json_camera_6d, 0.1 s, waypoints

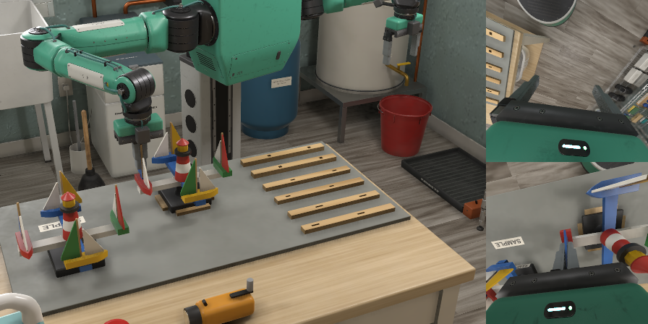R -254 3 1777, -1 87 49, 91 -19 36, 3. L 464 -313 2111, -1 87 49, 78 -30 54, 110. Base. Camera 1833, 1 -88 -48
{"right": {"position": [-0.254, 0.003, 1.777], "rotation": [-0.407, -0.449, 0.795, 0.913, -0.191, 0.360], "gripper": 0.003}, "left": {"position": [0.464, -0.313, 2.111], "rotation": [-0.620, -0.385, 0.683, 0.784, -0.299, 0.544], "gripper": 0.110}, "base": [0.000, 0.000, 0.000]}

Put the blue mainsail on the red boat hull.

{"right": {"position": [-0.254, 0.009, 1.779], "rotation": [-0.407, -0.442, 0.799, 0.913, -0.195, 0.357], "gripper": 0.000}, "left": {"position": [0.465, -0.313, 2.111], "rotation": [-0.620, -0.383, 0.685, 0.784, -0.294, 0.546], "gripper": 0.110}, "base": [0.000, 0.000, -0.001]}
